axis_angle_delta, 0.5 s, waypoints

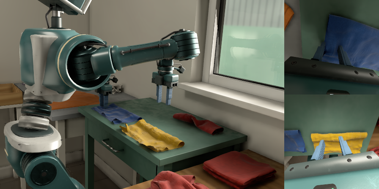R 446 -129 960, 0 0 -100, 18 -98 0, 42. L 380 306 834, 0 -4 -100, 1 -100 4, 38. Base. Camera -340 -1106 1291, 55 80 -24, 83 -56 4

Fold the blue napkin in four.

right position: 0.0 0.0 0.0
left position: 0.0 -0.6 -0.3; rotation: -0.99 0.13 -0.01 0.5; gripper: 2.2
